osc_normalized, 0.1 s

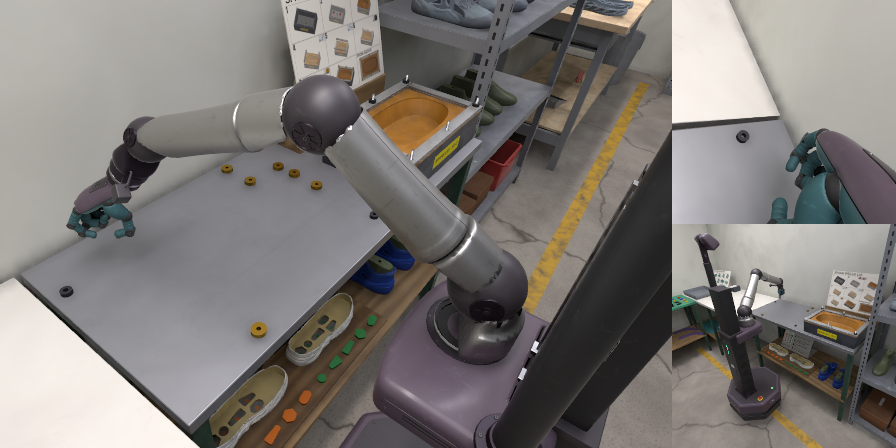R 704 233 898, 0 0 -100, 76 65 0, 19, tips 17 23 106, 17 71 108, 7 44 74, -10 40 66, -21 39 59. Base. Camera -1 533 1509, 41 -65 -64, -81 -58 7

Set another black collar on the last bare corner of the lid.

[0.021, 0.140, -0.022, -0.004, -0.001, 0.025, 0.60, 0.000, 0.000, 0.000, 0.000, 0.000, 0.000, 0.000, 0.000, 0.000, 0.000, 0.000, 0.000, 0.000, 0.000, 0.000, 0.000, 0.000, 0.000]
